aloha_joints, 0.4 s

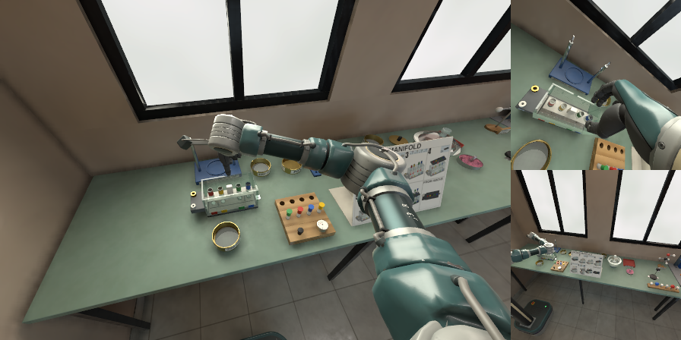R joints 75 30 -76 102 44 -88 73, 589 -23 255, -1 1 -100, 99 -10 -1, 38, tips 15 20 124, 24 74 125, 6 73 126, -10 40 66, -22 39 59. Torso joints 780. Base. Head -12 46. Camera 132 -18 703, 68 -14 -72, -21 -98 0
[1.313, 0.523, -1.327, 1.780, 0.765, -1.544, 1.276, 0.40, 0.015, 0.020, 0.124, 0.024, 0.074, 0.125, 0.006, 0.073, 0.126, -0.010, 0.040, 0.066, -0.022, 0.039, 0.059, 0.780, 0.000, 0.000, 0.000, -0.210, 0.801]

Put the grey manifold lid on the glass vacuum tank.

[1.313, 0.522, -1.327, 1.780, 0.765, -1.543, 1.276, 0.40, 0.015, 0.020, 0.124, 0.024, 0.074, 0.125, 0.006, 0.074, 0.126, -0.010, 0.040, 0.065, -0.021, 0.039, 0.060, 0.780, 0.017, -0.077, 0.105, -0.210, 0.801]
